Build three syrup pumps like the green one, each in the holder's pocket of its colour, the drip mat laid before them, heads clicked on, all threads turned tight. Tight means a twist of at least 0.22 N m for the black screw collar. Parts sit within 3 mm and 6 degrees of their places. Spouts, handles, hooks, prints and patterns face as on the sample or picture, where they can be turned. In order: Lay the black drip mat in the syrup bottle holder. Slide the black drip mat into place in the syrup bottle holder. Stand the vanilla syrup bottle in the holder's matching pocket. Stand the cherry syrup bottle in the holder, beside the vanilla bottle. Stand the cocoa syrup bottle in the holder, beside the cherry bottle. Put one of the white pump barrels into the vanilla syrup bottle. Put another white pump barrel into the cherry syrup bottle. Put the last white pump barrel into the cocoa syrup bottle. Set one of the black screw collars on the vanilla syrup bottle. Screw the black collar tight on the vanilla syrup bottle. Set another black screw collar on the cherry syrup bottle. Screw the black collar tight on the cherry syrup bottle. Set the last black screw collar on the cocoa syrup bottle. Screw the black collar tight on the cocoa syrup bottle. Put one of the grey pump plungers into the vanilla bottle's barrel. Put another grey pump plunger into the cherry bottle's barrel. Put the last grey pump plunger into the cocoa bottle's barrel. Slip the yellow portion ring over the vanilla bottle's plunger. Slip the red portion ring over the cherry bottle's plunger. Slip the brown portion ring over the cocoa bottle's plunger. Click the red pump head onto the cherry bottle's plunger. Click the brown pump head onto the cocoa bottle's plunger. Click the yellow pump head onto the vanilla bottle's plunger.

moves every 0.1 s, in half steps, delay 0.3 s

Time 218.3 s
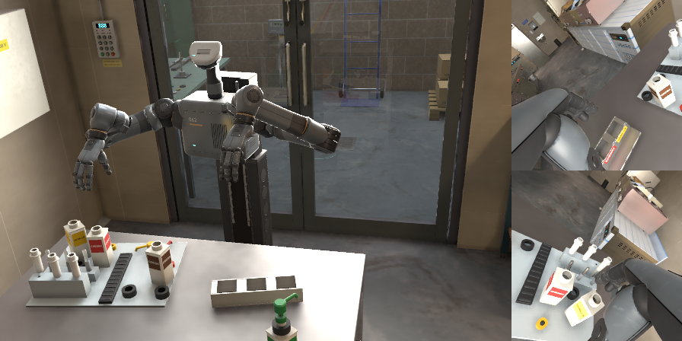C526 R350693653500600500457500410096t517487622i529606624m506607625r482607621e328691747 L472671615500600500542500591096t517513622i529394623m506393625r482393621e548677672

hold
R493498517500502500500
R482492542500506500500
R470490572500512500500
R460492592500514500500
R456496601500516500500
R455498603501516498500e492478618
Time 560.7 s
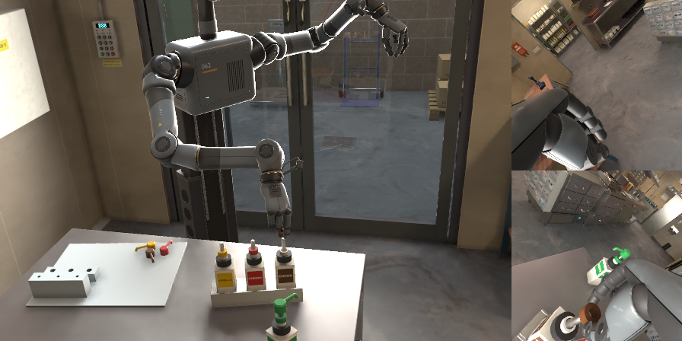C526 R504701567494600500513500401011t516527623i525564625m506545564r487542557e421660630 L616618724499600499412500548005t517464624i524443625m506443625r487460567e554619801

R500518500496500498500
R500516500
R500520500
R500528500
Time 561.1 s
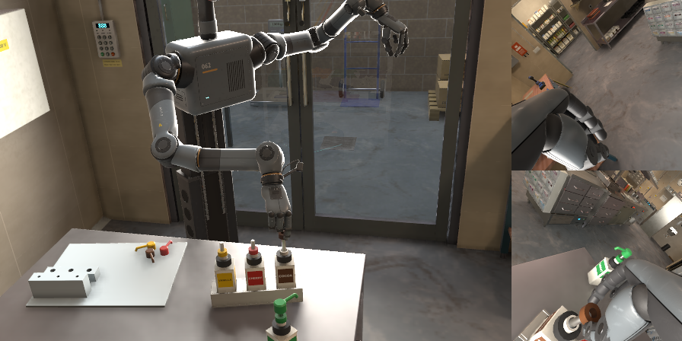C526 R504704567495600498513499401011t516527623i525564625m506545564r487542557e421661630 L616618724499600499412500548005t517464624i524443625m506443625r487460567e554619801

R500534500
R498536499
R500530500
R499522502
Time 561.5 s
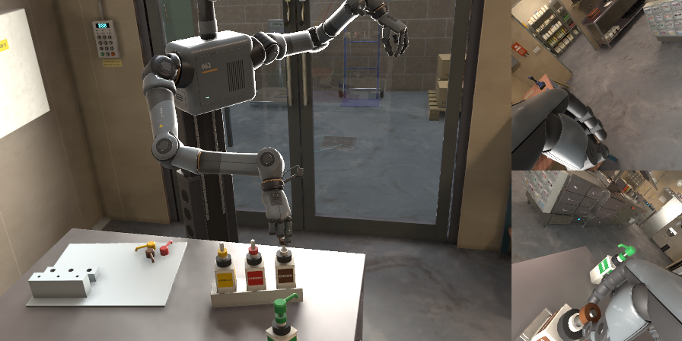C526 R504709567495600497513498401011t516527623i525564625m506545564r487542557e421662631 L616618724499600499412500548005t517464624i524443625m506443625r487460567e554619801

R500512500
hold
hold
hold
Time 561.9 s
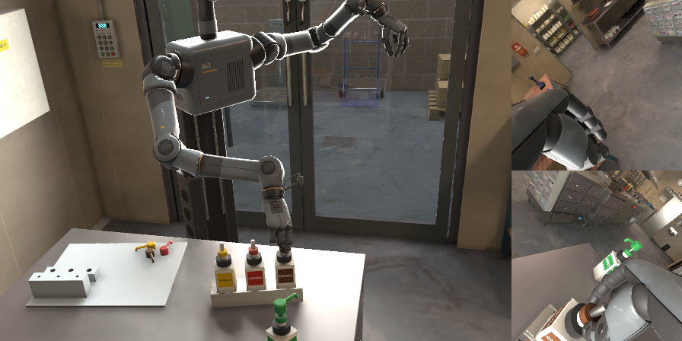C526 R504715567495600497513498401011t516527623i525564625m506545564r487542557e421663633 L616618724499600499412500548005t517464624i524443625m506443625r487460567e554619801

Rt502509498i499491497
Rt501503499i500497499
Rt500499500i500501500
Rt500499500i500501500
Rt500498500i500502500
Rt500498500i500502500
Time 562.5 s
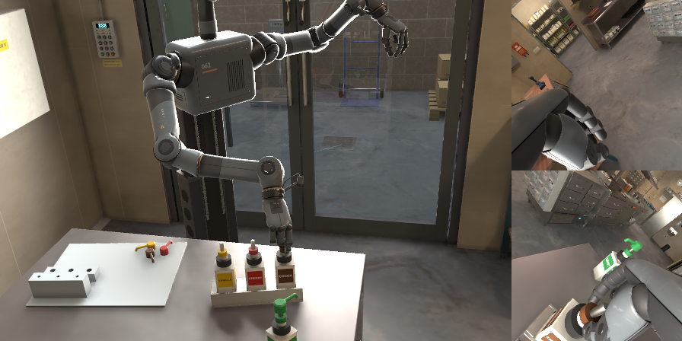C526 R504715567495600497513498401012t516527623i525565625m506545564r487542557e422663633 L616618724499600499412500548005t517464624i524443625m506443625r487460567e554619801

Rt501494500i501507500m500500502r500499502
Rt501494500i501507500m500499505r500499505
Rt501496500m500500506r500498506
Rm500500506r500499506
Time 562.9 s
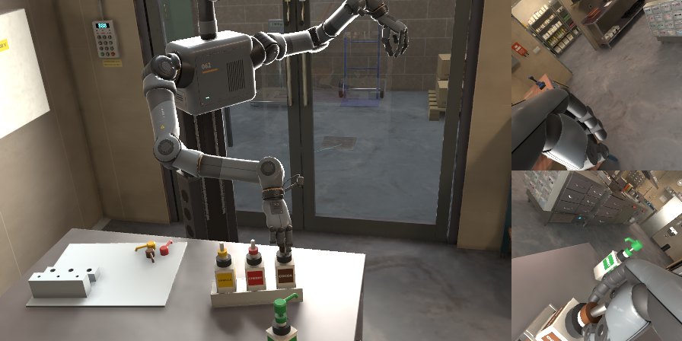C526 R504715567495600497513498401015t516524623i525567625m506545564r487542557e422663633 L616618724499600499412500548005t517464624i524443625m506443625r487460567e554619801

R500498500m500500506r500499505
hold
R498494499m500500503r500500502
R500476500m500500502e493492491
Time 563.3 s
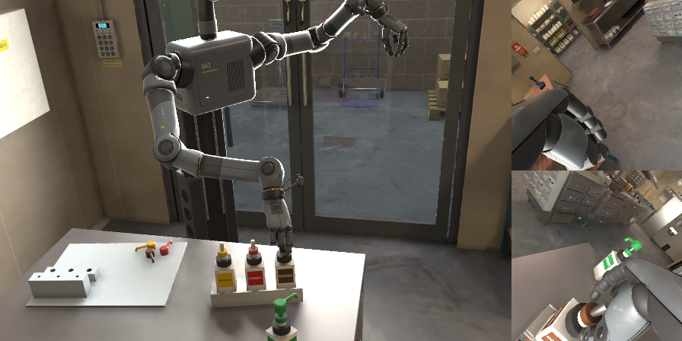C526 R504715567495600497513498401023t517520623i526573625m506544571r487540564e422663633 L616618724499600499412500548005t517464624i524443625m506443625r487460567e554619801

R499456502
R500442500
R498444499
R498454499
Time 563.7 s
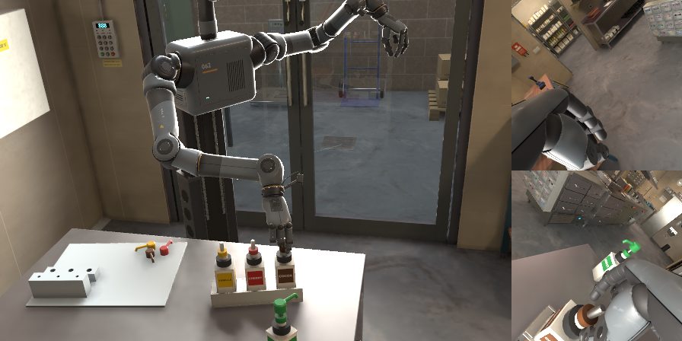C526 R504711567495600497513498401023t517519623i526574625m506544575r487540566e421663632 L616618724499600499412500548005t517464624i524443625m506443625r487460567e554619801

R500468500
R502484501
hold
hold
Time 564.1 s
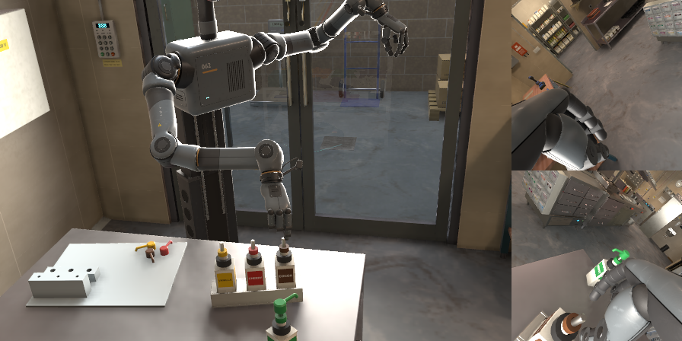C526 R504701567495600497513498401023t517519623i526574625m506544575r487540566e420661630 L616618724499600499412500548005t517464624i524443625m506443625r487460567e554619800

hold
Rt500499500i500501500
Rt500492501i501509501m500501511
Rt500481501i502520501m500514533
Rt500473500i503528499m500544547
Rt500475498m500558537
Ri501513497m500544518
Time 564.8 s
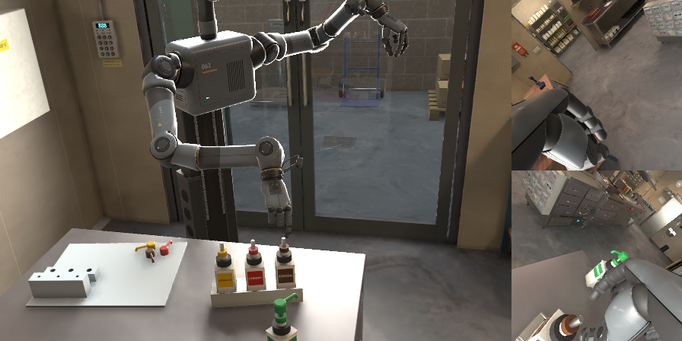C526 R504700567495600497513498401025t517518623i526576625m506544577r487540566e420660629 L616618724499600499412500548005t517464624i524443625m506443625r487460567e554619800

Rm500526501
Rm500511499
hold
hold
